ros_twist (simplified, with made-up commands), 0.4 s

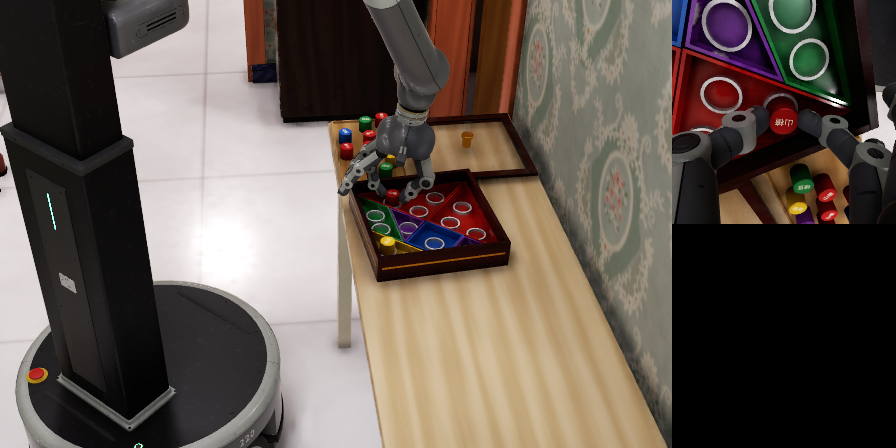R 340 -424 732, -6 14 -99, -41 90 15, 24, tips 0 -25 175, 30 95 176, 0 22 177, -30 94 177. Base. Camera -956 -1279 1814, 63 49 -60, 61 -79 0

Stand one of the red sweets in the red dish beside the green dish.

twist: {linear: {x: 0.000, y: 0.000, z: 0.003}, angular: {x: 0.00, y: 0.00, z: 0.00}}
gripper: {position: 0.025}
thumb: {thumb_x: 0.000, thumb_y: -0.027, thumb_z: 0.007}
index: {index_x: 0.000, index_y: 0.000, index_z: 0.000}
middle: {middle_x: 0.000, middle_y: 0.034, middle_z: 0.010}
ring: {ring_x: 0.000, ring_y: 0.000, ring_z: 0.000}
cmd_vel: {linear: {x: 0.000, y: 0.000}, angular: {z: 0.000}}
